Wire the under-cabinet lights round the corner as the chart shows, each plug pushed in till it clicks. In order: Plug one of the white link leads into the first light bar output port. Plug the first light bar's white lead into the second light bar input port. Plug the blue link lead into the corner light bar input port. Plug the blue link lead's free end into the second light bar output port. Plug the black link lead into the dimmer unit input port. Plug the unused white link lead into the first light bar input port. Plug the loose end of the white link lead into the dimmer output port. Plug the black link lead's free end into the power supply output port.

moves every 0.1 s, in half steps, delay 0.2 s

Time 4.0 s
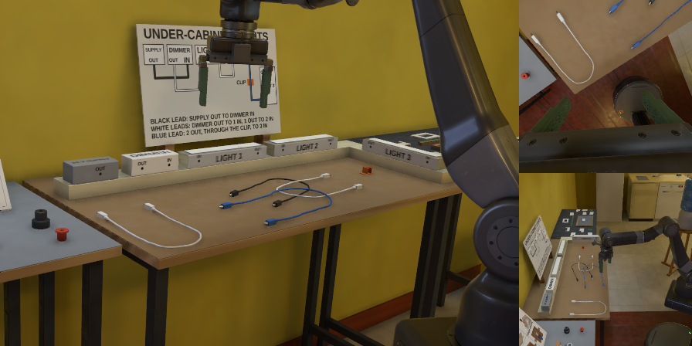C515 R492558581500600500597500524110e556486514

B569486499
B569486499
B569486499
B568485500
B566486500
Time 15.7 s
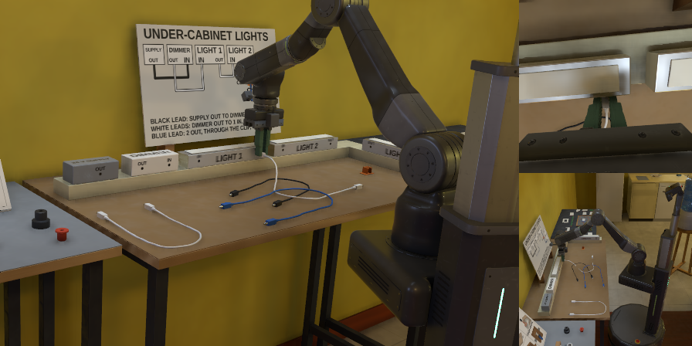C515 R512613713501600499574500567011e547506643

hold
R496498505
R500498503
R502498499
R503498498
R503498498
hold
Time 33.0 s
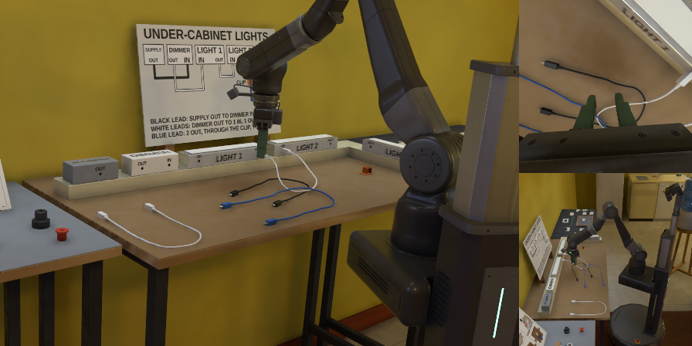C515 R510605674500600500507500600029e553487618

R456500382498452501500
R458504383498450501500
R458510388498450501500
R465524408498452501500
R475538432498454501500
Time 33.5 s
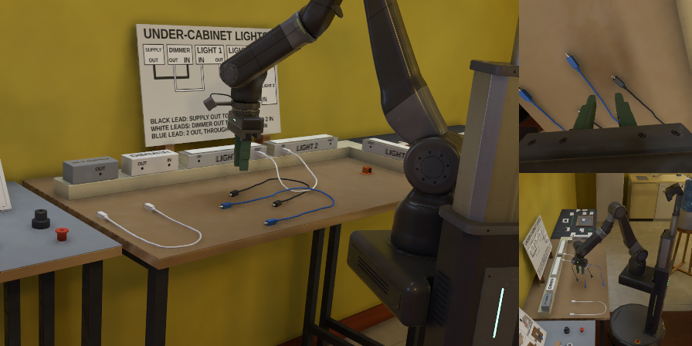C515 R497606642500600501461500592029e550483601

R485536461498466501500
R493526480500480500500
R499514491500490500500
hold
R501498502
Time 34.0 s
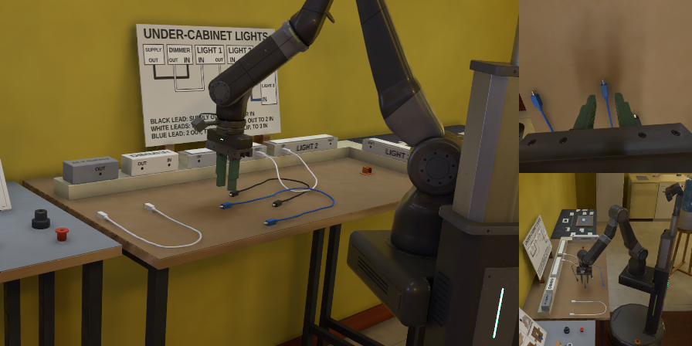C515 R490614626500600500431500572029e543486595

hold
hold
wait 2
R504500502
hold
hold
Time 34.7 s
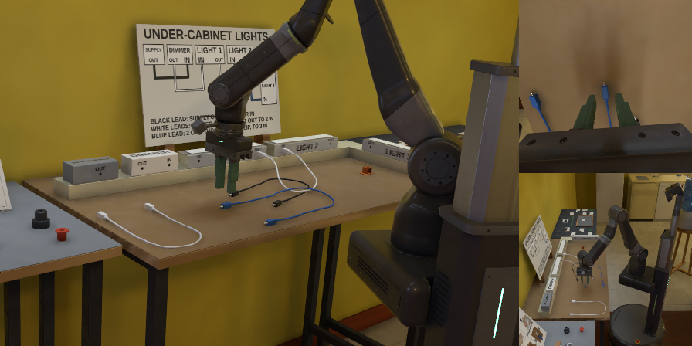C515 R490615625500600500430500571029e543486595

hold
R503508500500498500500
R507520503500494500500
R508532504500494500500
R507538503500494500500
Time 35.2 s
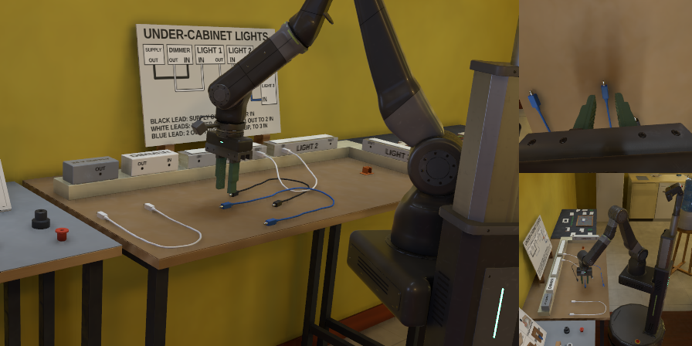C515 R491615626500600500430500571029e542486595

R504534502
R503526500
hold
R502502499
hold
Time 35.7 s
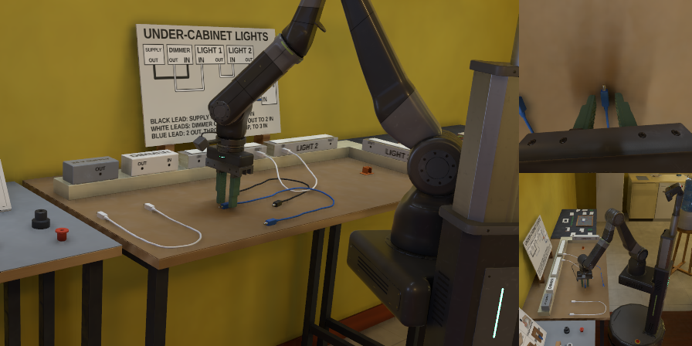C515 R492624627500600500427500568029e537490597

hold
R502500499500500500471
hold
R503498500
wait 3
R502492499
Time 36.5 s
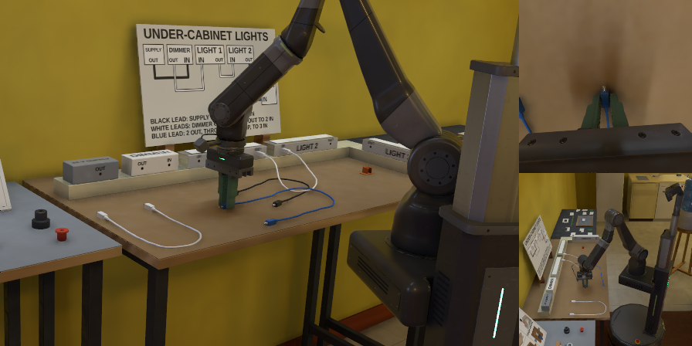C515 R492625626500600500427500568011e537490597

R502480499
R504460502
R507436507500504500500
R517428517498510501500
R528442529500514500500
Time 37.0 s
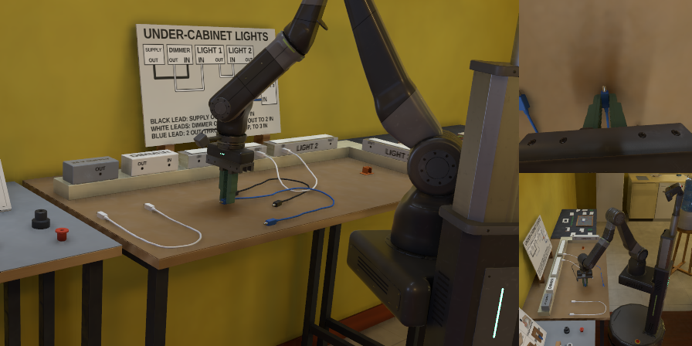C515 R492620627500600500427500568011e540488597

R532464536500516500500
R529482531500514500500
R531490534500516500500
R542490546500524500500
R559492564500532500500
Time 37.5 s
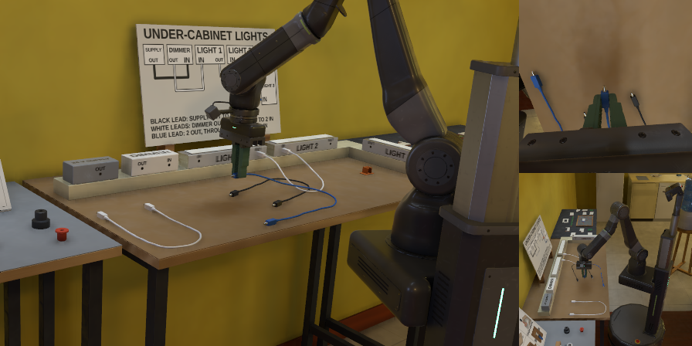C515 R498608634500600500435500576011e551482598

R573496581502538499500
R579500589502542499500
R582502589502542499500
R585502590502544499500
R585502590502546499500
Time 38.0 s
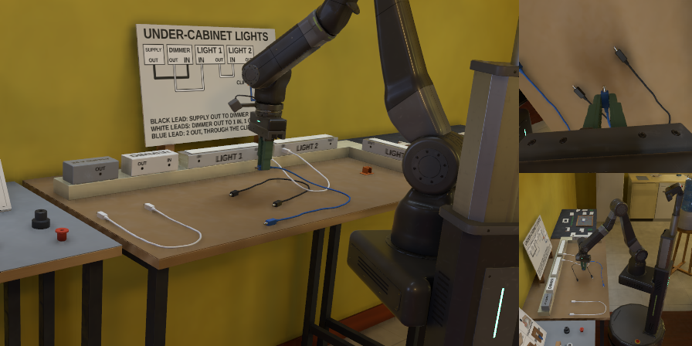C515 R514606652500600500462500592011e558481606

R588502587500550500500
R592502582500556500500
R595502577502562499500
R599502572502566499500
R602502566502572499500
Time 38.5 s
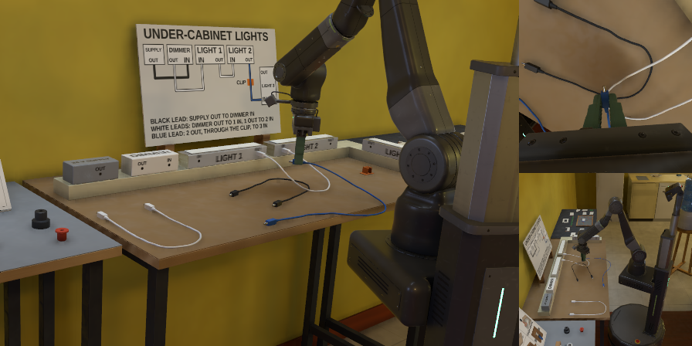C515 R537607676499600499508501600011e566482619

R606500560500578497500
R605500553500582497500
R605500546502582499500
R603500540502582499500
R602498538500584500500
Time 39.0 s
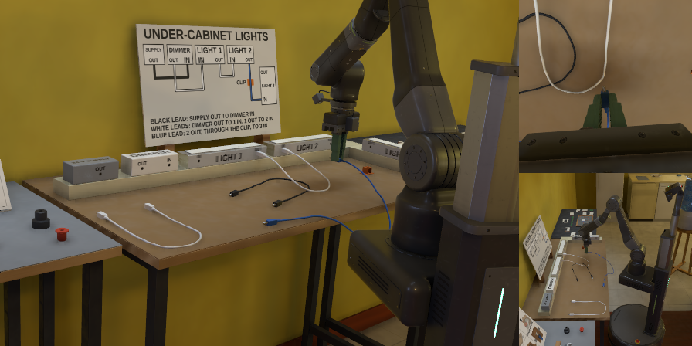C515 R565608694500600500570500571011e576484630

R601498537500584500500
R601498537502582499500
R601498537500582497500
R600500538499582498500
R598502539500578500500
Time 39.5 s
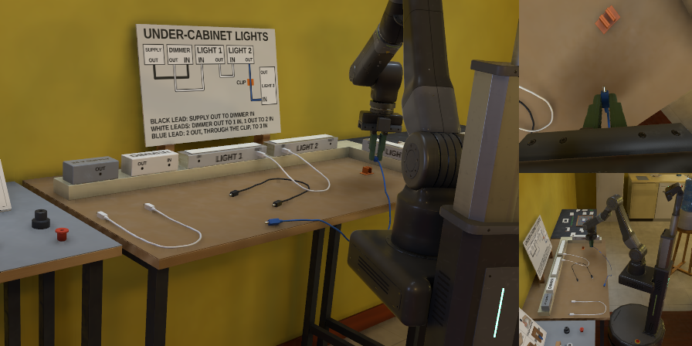C515 R593608705500600500600500500011e588486637

R592506541502570499500
R580512542502558499500
R566518542500542500500
R548516534502526499500
R532512524502514499500
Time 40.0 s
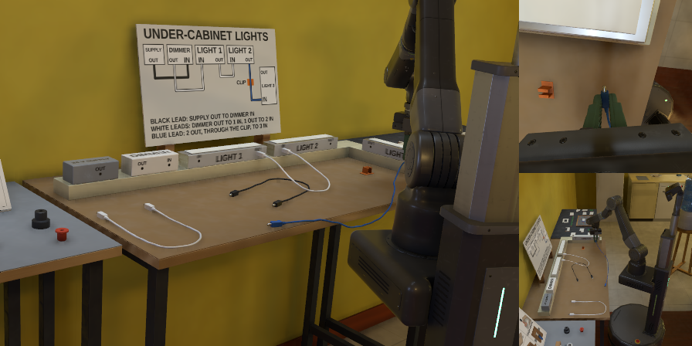C515 R619610717500600500577500436011e600493647

R516506513502508499500
hold
hold
hold
hold
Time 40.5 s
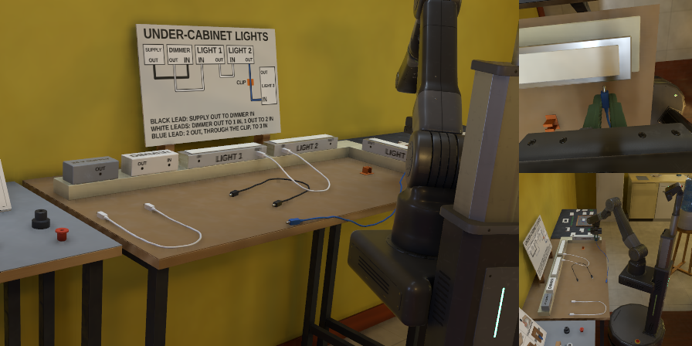C515 R627613723500600500567500426011e604498653

hold
R496498498
hold
R498498497
hold
hold
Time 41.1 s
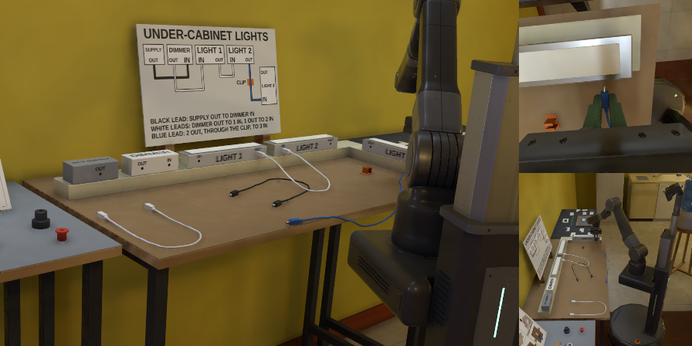C515 R627613723500600500567500426011e604497653

R506498501
R512496506
R516498509
R514498510500500500500
R511498509
R511496509
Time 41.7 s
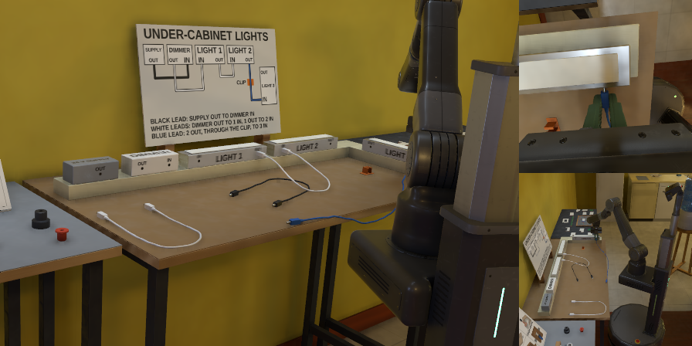C515 R629613724500600500567500426011e605498654

R512496511
R512496511
R511496509
hold
hold
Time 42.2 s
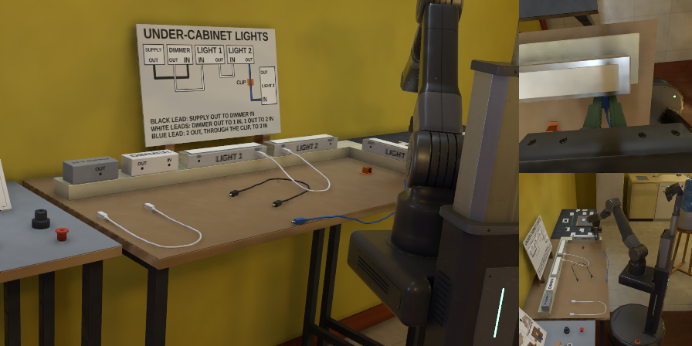C515 R631613726499600499567500426011e607500656

hold
hold
hold
hold
hold
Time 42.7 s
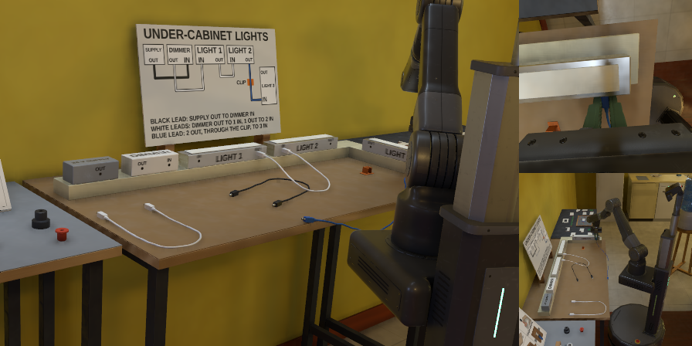C515 R631613726499600499567500426011e607500656

R506496505
R503496500
R498496497
R497496495
hold
hold
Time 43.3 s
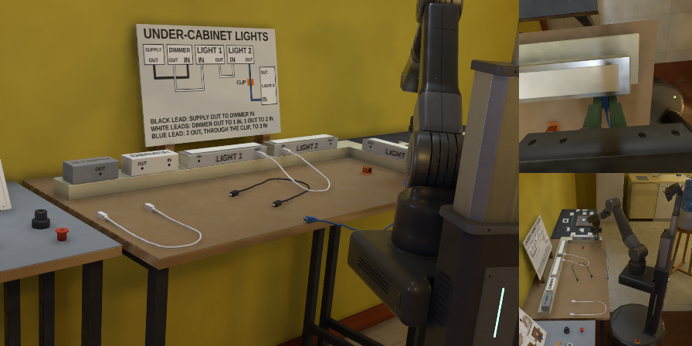C515 R631613726500600500567500426011e606500655

R498496497500500500518
hold
hold
hold
hold
hold
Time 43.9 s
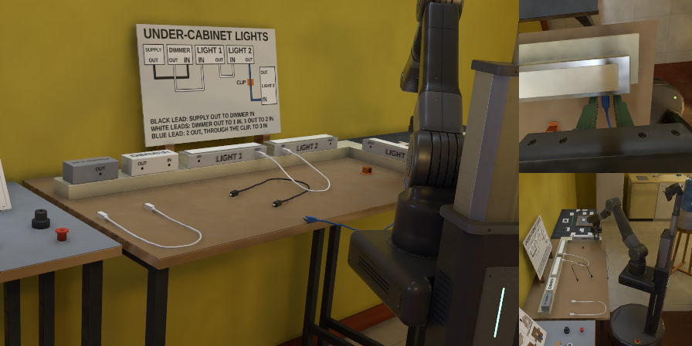C515 R631613726500600500567500426029e606500655

R498492497
R497480495
R490466485500494500500
R478458472500484500500
R458464451500468500500
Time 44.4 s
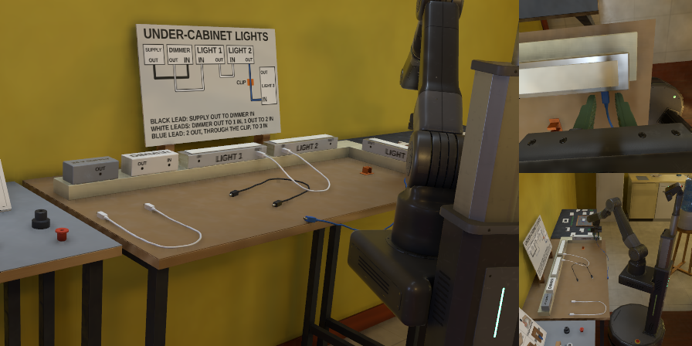C515 R630610725500600500568500426029e606498654

R440482427500448500500
R430496410500436500500
R424500402500430500500
R420500400500428500500
R420500400500428500500
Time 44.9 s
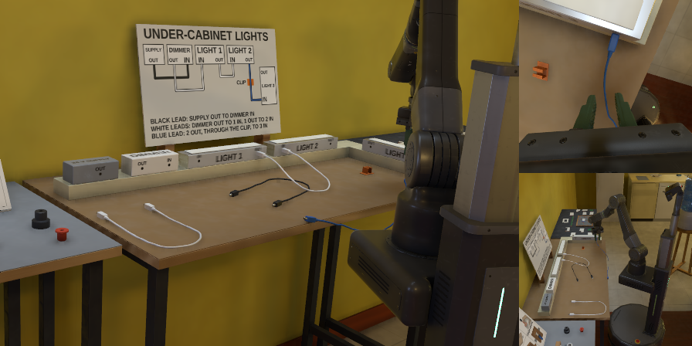C515 R616605708500600500592500462029e600488640

R423500400498428501500
R424500402498428501500
R421500401500428500500
R421500401500428500500
R423500400498428501500
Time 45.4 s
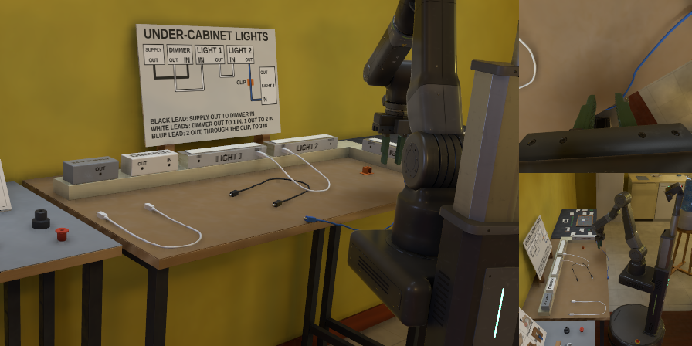C515 R595605681500600500595500530029e591478621

R423500400498428501500
R423500403498430501500
R423500403498430501500
R423500403498428501500
R421500401498428501500
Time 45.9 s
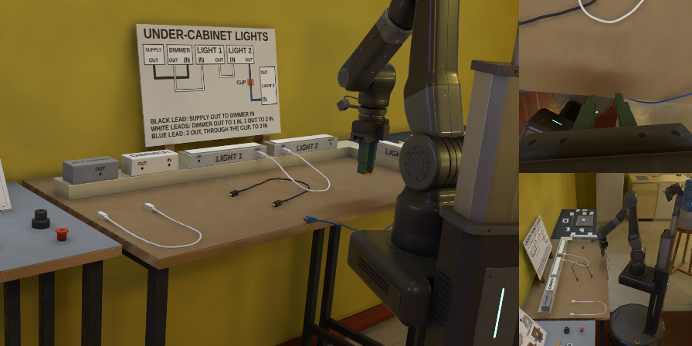C515 R573605654501600500555499583029e586473602

R421500401498428501500
R421500401500428503500
R421504404500428503500
R423508407498428501500
R433518418496434501500
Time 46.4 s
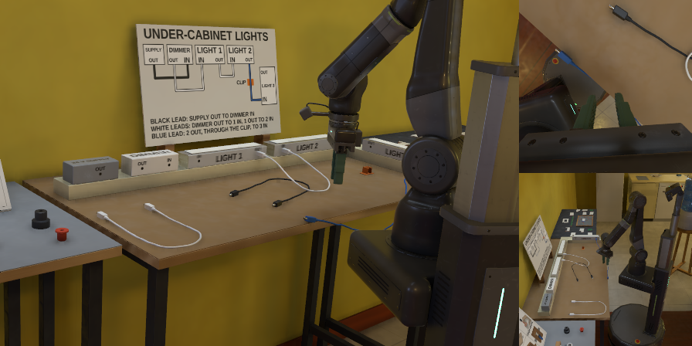C515 R552606627500600501489499599029e587471588

R448534436497442502500
R464538459498456501500
R480530478498472501500
R489518491498486501500
R498508497
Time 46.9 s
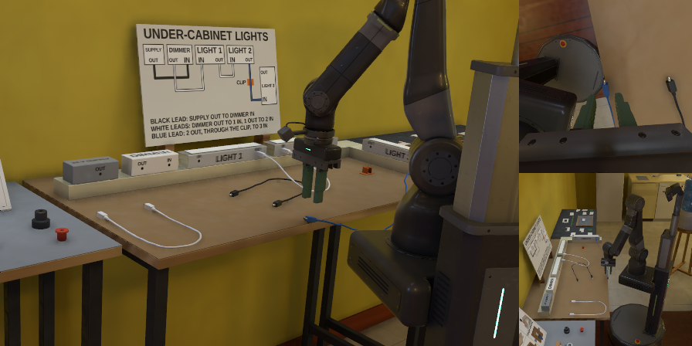C515 R539613609501600501440500580029e576472585

hold
R500500500
hold
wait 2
R502500503
hold
